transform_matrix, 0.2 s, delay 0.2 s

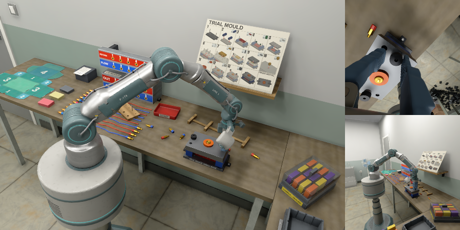R 555 -374 118, -7 -5 -100, -81 -59 9, 41. Camera -378 -811 1059, 62 51 -60, 65 -76 2
matrix: 0.587 -0.806 -0.072 0.555 -0.809 -0.585 -0.050 -0.374 -0.002 0.087 -0.996 0.118; gripper: 0.041

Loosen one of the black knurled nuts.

matrix: -0.288 -0.954 -0.085 0.550 -0.957 0.288 0.023 -0.360 0.002 0.088 -0.996 0.118
